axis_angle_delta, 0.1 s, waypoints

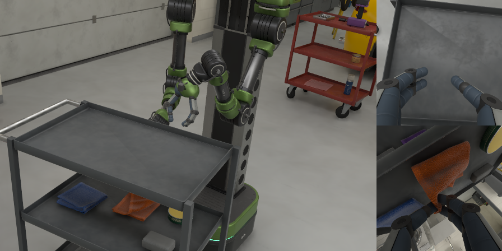R 544 -86 618, 71 30 -64, 3 89 45, 0, tips 0 -8 146, 12 3 147, -12 4 148. L 610 159 974, 42 5 -91, 13 -99 0, 40, tips 0 29 146, 12 -28 147, -12 -28 147. Camera 1776 926 1637, -76 -47 -44, -56 82 8

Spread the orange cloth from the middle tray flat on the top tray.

right position: -8.0 -4.2 6.0; rotation: -0.48 0.37 -0.80 9.2; thumb: 0.0 2.7 -1.6; index: 0.0 -2.1 -1.2; middle: 0.0 -2.3 -1.3
left position: 0.0 0.0 0.0; gripper: 4.1; thumb: 0.0 0.0 0.0; index: 0.0 -0.1 0.0; middle: 0.0 0.0 0.0
